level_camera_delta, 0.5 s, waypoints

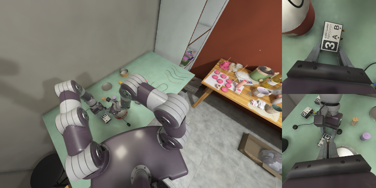R -261 709 319, -71 69 10, 15 0 99, 8. L -343 821 323, 30 92 -27, -68 1 -73, 54. Base. Camera 842, 0 83 56, 100 0 0

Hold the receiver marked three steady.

R500501500500500500492 L494472490489465506490 B500500500
